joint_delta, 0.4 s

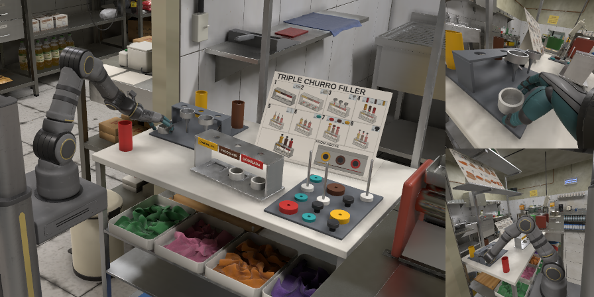R joints -7 21 9 115 -85 49 167, 555 2 26, 58 1 -81, 22 -97 15, 61, tips 13 3 105, 18 77 106, 3 75 105. Torso joints 463. Base. Camera -1011 -1387 890, 74 53 -41, 59 -81 3

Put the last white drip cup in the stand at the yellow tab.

R517508512459582500396502t500499500i500500500m500501500 B500500500
